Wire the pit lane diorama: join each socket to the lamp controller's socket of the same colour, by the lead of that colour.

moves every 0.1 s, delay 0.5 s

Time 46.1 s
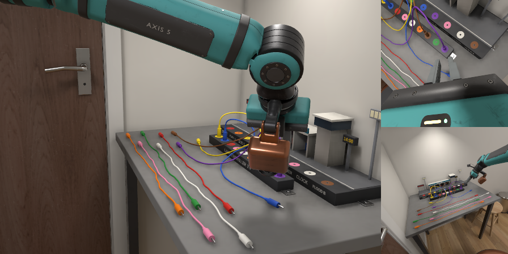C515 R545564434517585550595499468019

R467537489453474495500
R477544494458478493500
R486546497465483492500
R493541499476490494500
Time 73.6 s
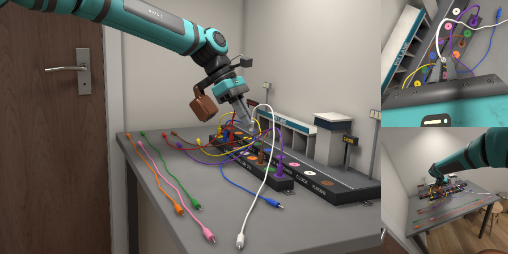C515 R540568487549582471449500414010

R491499509
R492498502
R493498494
R494498489
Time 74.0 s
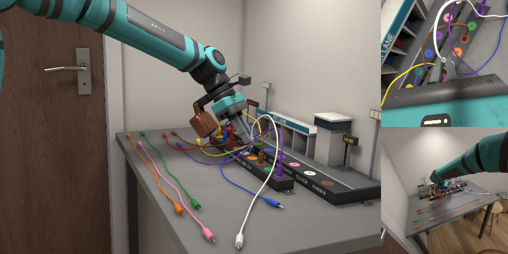C515 R540578488550582471449500414010

R496498489
R497501492
R499504495
R499509498
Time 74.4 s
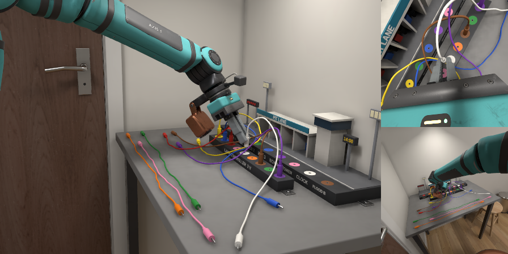C515 R537578490550582471449500414010

R499512499
R499515499
R499516499
R499514499500500501500
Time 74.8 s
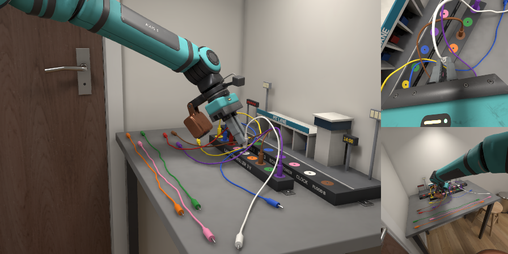C515 R536578487550582471449501414010

R500510499
R500505499
R500500499
R500499499
